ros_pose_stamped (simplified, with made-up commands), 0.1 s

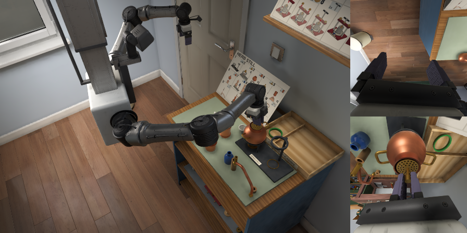R 660 -335 1066, 12 -23 -97, 88 48 0, 14. L 516 325 1190, 0 0 -100, 0 -100 0, 94. Base. Camera 78 -1116 2115, 15 67 -73, 95 -30 -8
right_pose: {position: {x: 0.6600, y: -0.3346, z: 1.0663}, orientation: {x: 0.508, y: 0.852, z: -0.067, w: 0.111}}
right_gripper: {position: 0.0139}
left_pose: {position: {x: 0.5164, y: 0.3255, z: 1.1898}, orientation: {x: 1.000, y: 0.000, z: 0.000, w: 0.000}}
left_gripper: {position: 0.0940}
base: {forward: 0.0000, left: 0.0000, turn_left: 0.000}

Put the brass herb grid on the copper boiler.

right_pose: {position: {x: 0.6600, y: -0.3346, z: 1.0613}, orientation: {x: 0.508, y: 0.852, z: -0.067, w: 0.112}}
right_gripper: {position: 0.0091}
base: {forward: 0.0000, left: -0.0002, turn_left: 0.000}
